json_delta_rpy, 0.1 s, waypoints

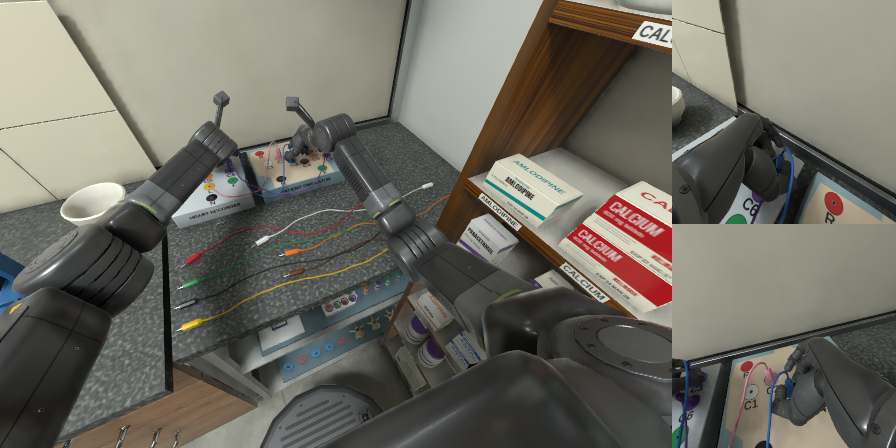R 714 -138 70, 31 61 -73, 89 -45 1, 11, tips 17 28 107, 17 66 108, 6 43 74, -10 41 63, -22 39 59. L 777 23 71, 55 -41 -72, -60 -80 -1, 12, tips 17 -28 107, 17 -66 108, 6 -44 73, -10 -40 66, -22 -40 58. Base. Camera 83 -30 494, 60 -25 -76, -37 -93 1

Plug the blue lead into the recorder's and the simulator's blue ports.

{"right": {"position": {"x": -5.1, "y": -4.0, "z": 9.7}, "rotation": {"roll": -0.4, "pitch": 0.4, "yaw": -0.1}, "grip": 0.11, "thumb": {"thumb_x": 0.1, "thumb_y": 1.3, "thumb_z": -0.1}, "index": {"index_x": 0.0, "index_y": -0.6, "index_z": 0.1}, "middle": {"middle_x": 0.1, "middle_y": 0.0, "middle_z": 0.1}, "ring": {"ring_x": 0.0, "ring_y": 0.0, "ring_z": 2.0}, "little": {"little_x": 1.1, "little_y": 0.2, "little_z": 0.2}}, "left": {"position": {"x": -5.0, "y": -0.5, "z": 9.3}, "rotation": {"roll": 0.0, "pitch": 0.6, "yaw": 0.4}, "grip": 0.11, "thumb": {"thumb_x": 0.3, "thumb_y": -0.2, "thumb_z": -0.5}, "index": {"index_x": -0.5, "index_y": 1.5, "index_z": -0.3}, "middle": {"middle_x": 0.0, "middle_y": -0.5, "middle_z": 1.0}, "ring": {"ring_x": -0.2, "ring_y": -0.3, "ring_z": -0.7}, "little": {"little_x": 0.6, "little_y": 0.1, "little_z": -0.2}}, "base": {"forward": 0.5, "left": 0.1, "turn_left": 0.0}}
